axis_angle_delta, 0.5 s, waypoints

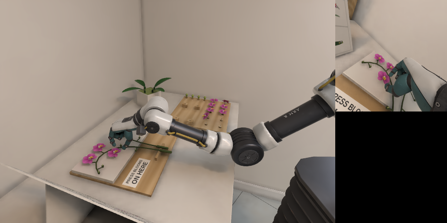R 691 -321 882, 23 -8 -97, 96 -17 24, 13, tips 15 27 124, 15 66 126, 6 44 74, -10 40 66, -21 39 60. Base. Camera 515 261 1333, -1 -89 -46, -100 1 2

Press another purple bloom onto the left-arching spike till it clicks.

position: -10.1 -7.0 1.2; rotation: 0.10 0.28 0.95 21.0; gripper: 1.2; thumb: 0.0 -0.1 0.0; index: 0.0 0.0 0.0; middle: 0.0 0.0 0.0; ring: 0.0 0.0 0.0; little: 0.0 0.0 0.0
base: 0.0 0.0 0.0
